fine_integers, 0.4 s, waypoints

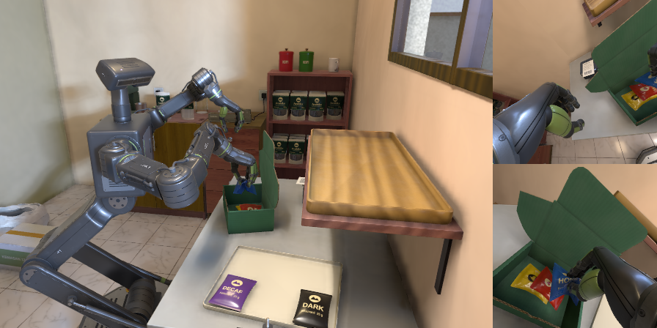R 450 -160 155, 14 4 -99, 99 4 14, 7, tips 12 30 124, 23 50 126, 3 54 125, -13 48 122, -28 49 109. L 416 70 282, 0 0 -100, -100 0 0, 23, tips 15 -28 125, 21 -66 125, 4 -66 125, -12 -67 122, -27 -69 109. Base. Camera 325 -1320 636, 10 94 -34, 99 -11 0
45040,-16033,15486,21164,22089,1886,691,1182,2984,12443,2311,4999,12561,336,5351,12512,-1321,4845,12222,-2752,4861,10933,41566,7010,28223,22231,-22193,-45,2345,1523,-2757,12455,2096,-6614,12521,412,-6590,12537,-1245,-6708,12166,-2746,-6911,10944,0,0,0

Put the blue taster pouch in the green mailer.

45193,-11992,15560,21214,21802,1951,0,1684,5300,11744,1981,3689,12019,435,4642,12309,-1267,4764,12112,-2745,4857,10933,41551,7099,28223,22225,-22196,-20,2326,1513,-2769,12454,2094,-6578,12568,414,-6609,12545,-1247,-6789,12165,-2733,-6955,10938,-4,19,0
